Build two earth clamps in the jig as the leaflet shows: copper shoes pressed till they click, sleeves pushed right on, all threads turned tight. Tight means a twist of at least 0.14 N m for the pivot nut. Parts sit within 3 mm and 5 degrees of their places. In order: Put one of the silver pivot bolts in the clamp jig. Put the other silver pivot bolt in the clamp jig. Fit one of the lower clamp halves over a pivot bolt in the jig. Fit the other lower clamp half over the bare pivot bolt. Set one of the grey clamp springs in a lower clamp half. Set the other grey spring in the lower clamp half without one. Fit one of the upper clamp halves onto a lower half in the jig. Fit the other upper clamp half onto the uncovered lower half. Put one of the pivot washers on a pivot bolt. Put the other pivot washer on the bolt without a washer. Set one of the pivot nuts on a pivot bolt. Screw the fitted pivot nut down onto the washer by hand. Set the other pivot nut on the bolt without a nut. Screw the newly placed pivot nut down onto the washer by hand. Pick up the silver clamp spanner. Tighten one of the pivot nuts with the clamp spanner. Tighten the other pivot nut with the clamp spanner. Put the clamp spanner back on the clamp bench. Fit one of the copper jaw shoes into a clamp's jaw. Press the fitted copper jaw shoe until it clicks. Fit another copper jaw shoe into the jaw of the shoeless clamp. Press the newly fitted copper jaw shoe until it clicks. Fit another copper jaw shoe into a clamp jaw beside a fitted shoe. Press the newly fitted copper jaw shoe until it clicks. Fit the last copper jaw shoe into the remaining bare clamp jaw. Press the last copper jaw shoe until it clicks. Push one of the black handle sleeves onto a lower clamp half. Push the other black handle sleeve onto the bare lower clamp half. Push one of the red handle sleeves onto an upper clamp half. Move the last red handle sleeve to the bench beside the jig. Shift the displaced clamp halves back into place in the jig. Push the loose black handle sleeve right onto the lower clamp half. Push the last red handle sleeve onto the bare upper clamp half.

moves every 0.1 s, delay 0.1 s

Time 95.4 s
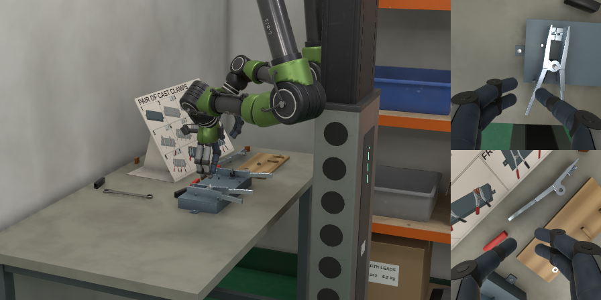C516 R502659841506599510598492517022t500480645i512519646m488518646e567597769 L487658731500600501544499590022t500521646i512481647m488481646e539590654

R501503526492554501500
R501511526493553500500
R501524524495549500500
R501534520496542499500
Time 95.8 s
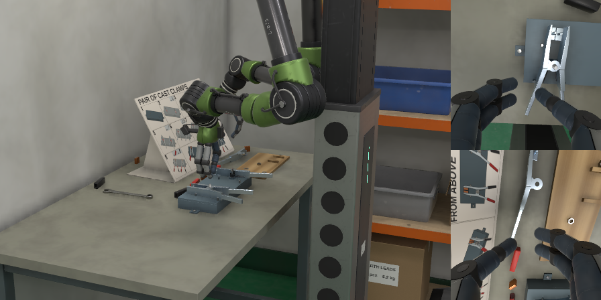C516 R503664850508600497590491458022t500480645i512519646m488518646e564598773 L487658731500600501544499590022t500521646i512481647m488481646e539590654

R501535513498530499500
R501529508499518499500
R501518503
hold
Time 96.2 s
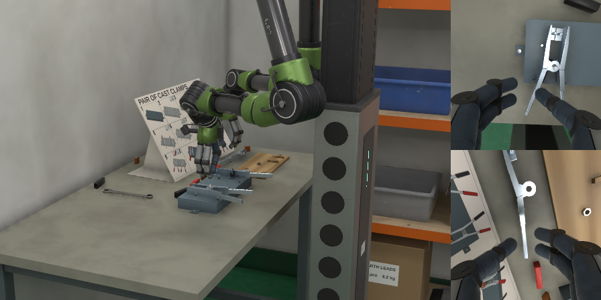C516 R503673853509599493580489440022t500480645i512519646m488518646e561599777 L487658731500600501544500590022t500521646i512481647m488481646e539590654

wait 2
R501499499
hold
R501502499
R500507498
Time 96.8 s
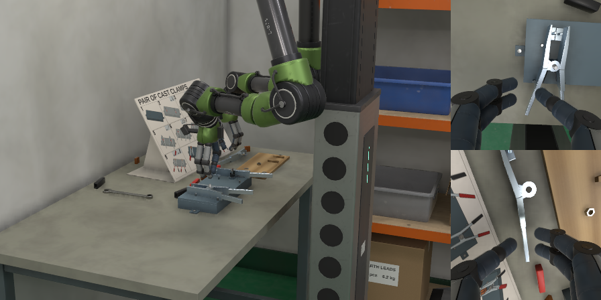C516 R503674852509599494579489440022t500480645i512519646m488518646e561599777 L487658731500600501544500590022t500521646i512481647m488481646e539590654

R500513497
R500517496
R500519497500499501500
R500518498
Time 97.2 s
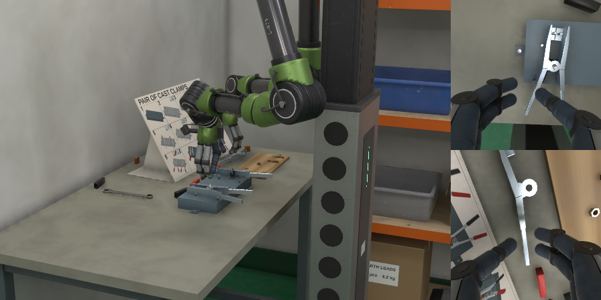C516 R503678852509599494579489440022t500480645i512519646m488518646e561599777 L487658731500600501544500590022t500521646i512481647m488481646e539590654

R500515499
R501512499500500500500
R501507499
hold
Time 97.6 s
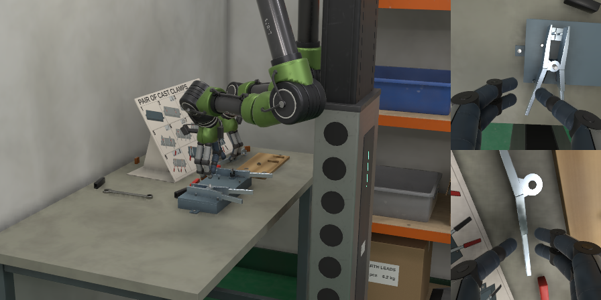C516 R503684851508599493580490441022t500480645i512519646m488518646e560599778 L487658731500600501544500590022t500521646i512481647m488481646e539590654

hold
hold
Rt500504500i500495500m500496500
hold
R500500500t500504500m500496500
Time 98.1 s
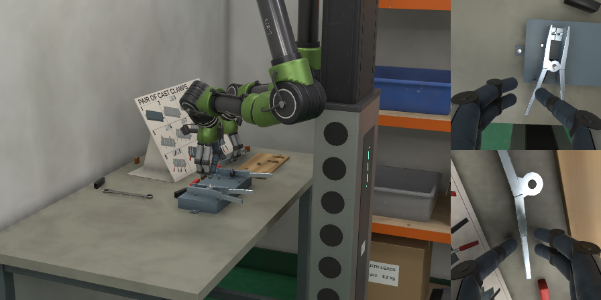C516 R503684851508599494580490441016t500483645i512516647m488516646e560599778 L487658731500600501544500590022t500521646i512481647m488481646e539590654

Rt500504500i500495500m500496500
Rt500504500i500495500m500496500
Rt500504500i500495500m500496500
Rt500504500i500495500m500495500
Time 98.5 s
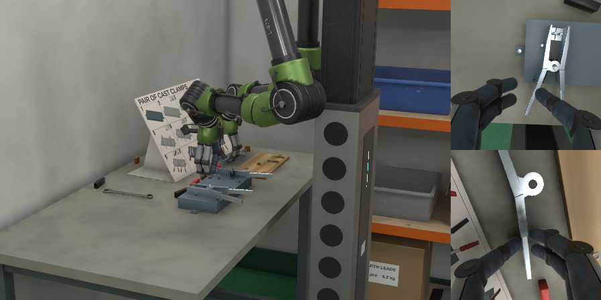C516 R503684851508599494580490441007t500487645i512511647m488512646e560599778 L487658731500600501544500590022t500521646i512481647m488481646e539590654

Rt500499500i500495500m500495500
Rt500499500i500500499m500495500
Rt500513494i500490495m500491496
Rt500528484i500481489m500482490
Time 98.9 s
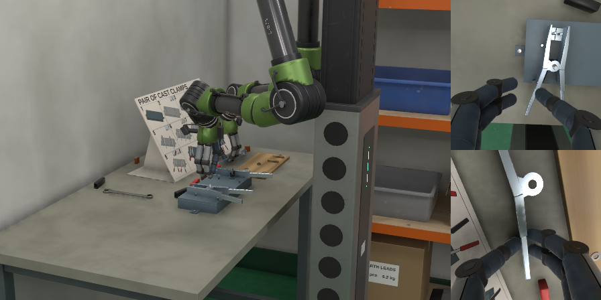C516 R503684851508599493580490441003t500488645i512508646m488508647e560599778 L487658731500600501544500590022t500521646i512481647m488481646e539590654

Rt500536475i500473484m500475484
R500497500t500534477i500473485m500474484
R501494499t500532479
R501490499
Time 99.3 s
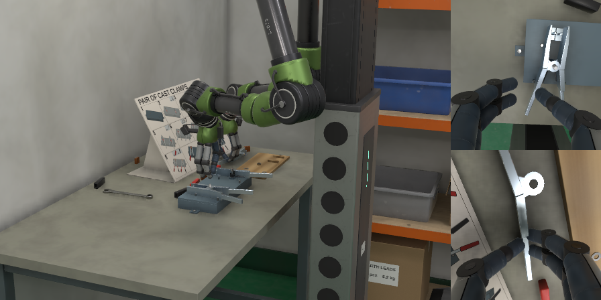C516 R503684851508599493580490441001t500490643i512508646m488508646e560599778 L487658731500600501544500590022t500521646i512481647m488481646e539590654

R501485499
R501482500
R501482500
R500485500
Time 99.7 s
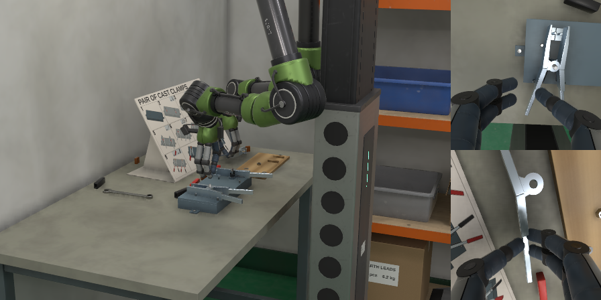C516 R503678851508599493580490441001t500490643i512509646m488508646e561599777 L487658731500600501544500590022t500521646i512481647m488481646e539590654

R500490500
hold
hold
hold
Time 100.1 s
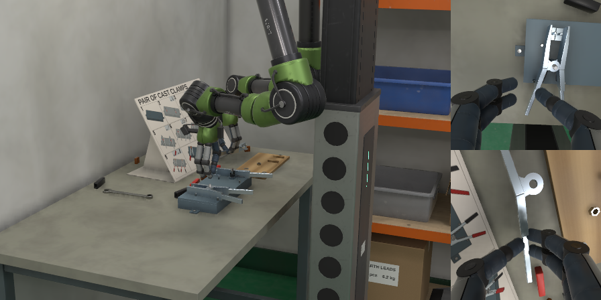C516 R503677851508599493580490441001t500490643i512508646m488508646e561599777 L487658731500600501544500590022t500521646i512481647m488481646e539590654

R501489491501496499500
R502477480501490498500
R503464463502481496500
R505459448502473494500
R506466438501468492500
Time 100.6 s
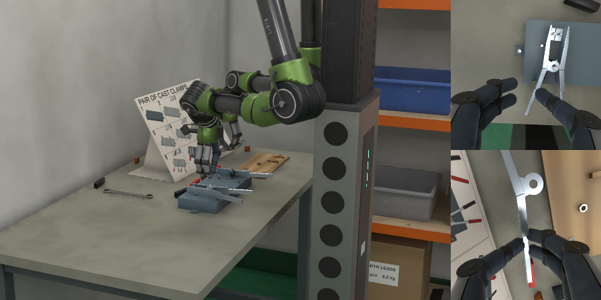C516 R503669844511599496587488452001t500490643i512508646m488508646e568597770 L487658731500600500544500590022t500521646i512481647m488481646e539590654

R506479433500465491500
R508491432499465492500
R510497433499464495500t500531480i500472483
R513499433498464499500
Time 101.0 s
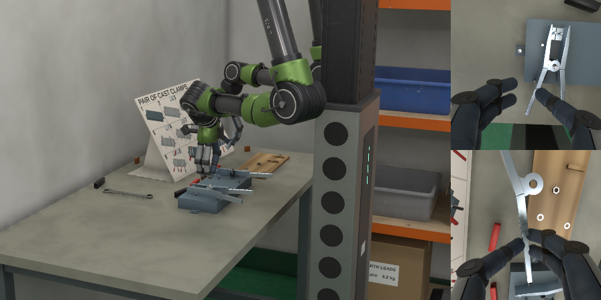C516 R505662819521598504598479495001t500490643i512508646m488508646e580594766 L487658731500600501544500590022t500521646i512481647m488481646e539590654

R516499433498464503500
R518499433498464505500
R519499433498463506500
R519500434498463507500
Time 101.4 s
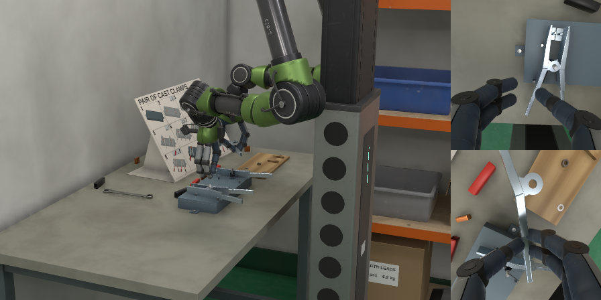C516 R510661796514598511591482536001t500490643i512508646m488508646e598588767 L487658731500600501544499590022t500521646i512481647m488481646e539590654

R518502435498463506500
R517511440498466505500
R514519447498470503500
R510524462498479502500
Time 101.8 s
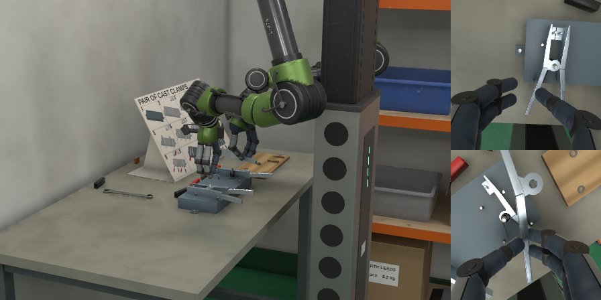C516 R515663778504599513573488567001t500490643i512508646m488508646e608584785 L487658731500600501544499590022t500521646i512481647m488481646e539590654

R505523477499487501500
R502516489
hold
hold
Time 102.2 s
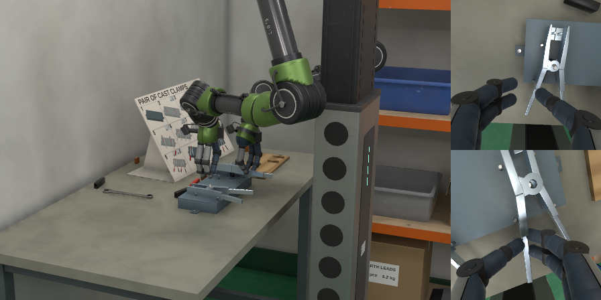C516 R516670770502599513562489578001t500490643i512508646m488508646e606585791 L487658731500600501544500590022t500521646i512481647m488481646e539590654

hold
R500500500
hold
R499500500
R498501500502501499500
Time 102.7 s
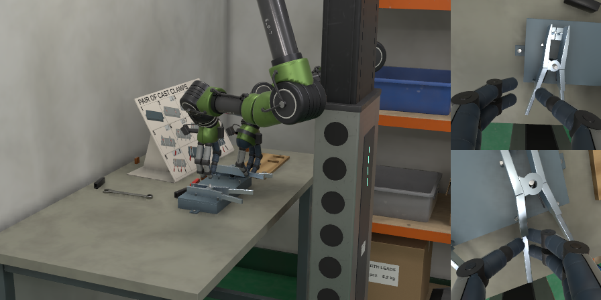C516 R516671770501599513562489578001t500490643i512508646m488508646e606585791 L487658731500600501544500590022t500521646i512481647m488481646e539590654

R498502501503501498500
R498503501504501498500t500530481m500473484
R498502501
R499501500502500499500
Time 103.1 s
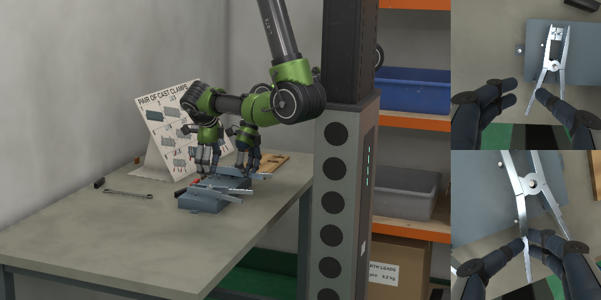C516 R516672770504599516562485577001t500490643i512508646m488508646e604586793 L487658731500600501544500590022t500521646i512481647m488481646e539590654

R500501500
hold
R500501500
R500501500
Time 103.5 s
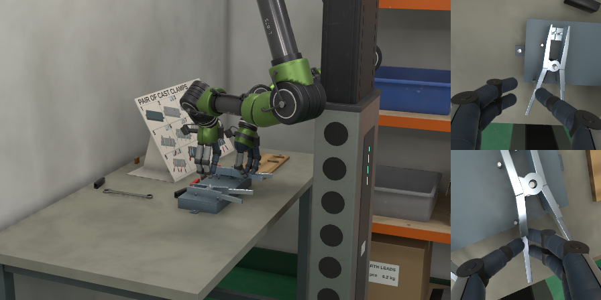C516 R516672770505598517562484577001t500490643i512508646m488508646e603586793 L487658731500600501544500590022t500521646i512481647m488481646e539590654

R500502500
R500503499
R500503499
R500502499
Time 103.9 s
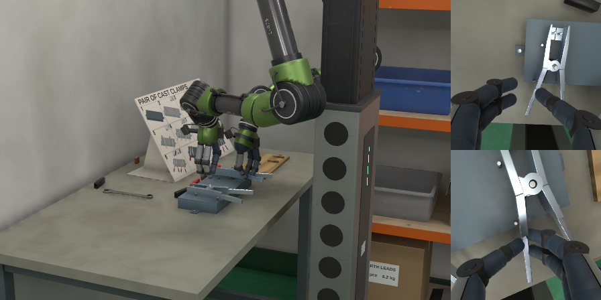C516 R516673770505598517562484577001t500490643i512508646m488508646e603586793 L487658731500600501544500590022t500521646i512481647m488481646e539590654

R500502500
R500502500
R500503500
R500504500
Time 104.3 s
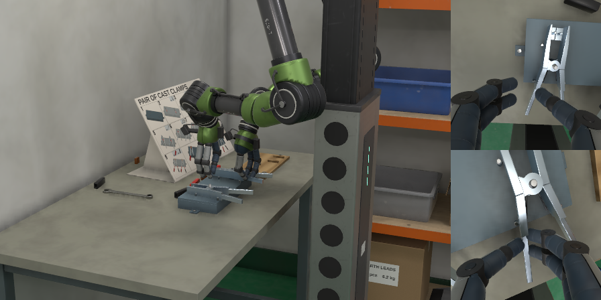C516 R516674770505598517562484577001t500490643i512508646m488508646e603587793 L487658731500600501544500590022t500521646i512481647m488481646e539590654

R500504500
R500503500
R499502500
hold
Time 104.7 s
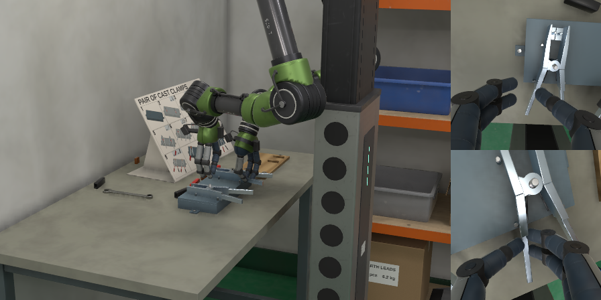C516 R516676770505598517562484577001t500490643i512508646m488508646e602587793 L487658731500600501544500590022t500521646i512481647m488481646e539590654

hold
R500500500
hold
hold
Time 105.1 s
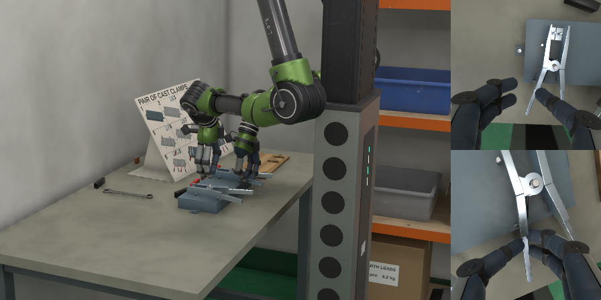C516 R515676770505598517562484577001t500490643i512508646m488508646e602587792 L487658731500600501544500590022t500521646i512481647m488481646e539590654

Rt500516493i500484493m500485493
Rt500499500i500499500m500499500
Rt500499500i500501500m500501500
Rt500498500i500502500m500502500
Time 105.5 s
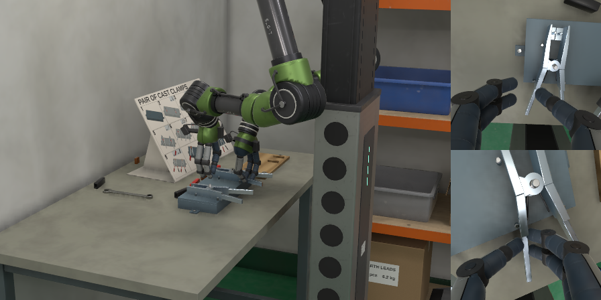C516 R515676770504598517562484577004t500488644i512509647m488509646e602587793 L487658731500600501544500590022t500521646i512481647m488481646e539590654

Rt500497499i500503499m500503499
Rt500494500i500508500m500508500
Rt500492501i500508500m500508500
Rt500495502m500506501
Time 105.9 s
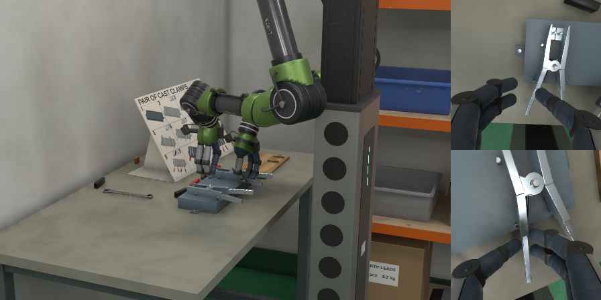C516 R515676770504598517562484577016t500482644i512516646m488516646e602587793 L487658731500600501544500590022t500521646i512481647m488481646e539590654

hold
hold
R500498500m500501500
R500493500
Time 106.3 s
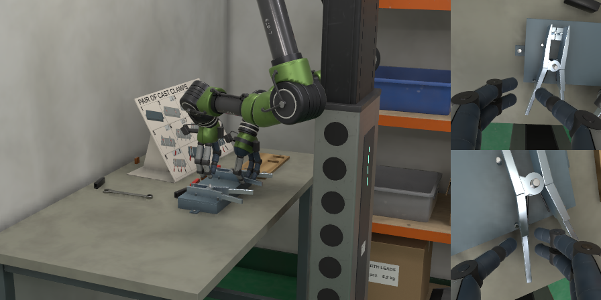C516 R515676770504598517562484577022t500480646i512519646m488518646e602587793 L487658731500600501544500590022t500521646i512481647m488481646e539590654

R500485500
R500475500
R501472500
R501475500
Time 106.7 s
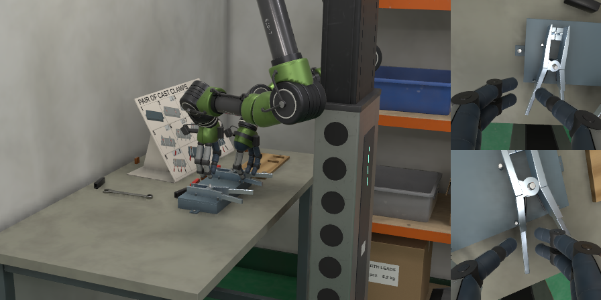C516 R515669770504598517562484577022t500480646i512519646m488519646e604586793 L487658731500600501544500590022t500521646i512481647m488481646e539590654

R501484500
R500491500
hold
hold
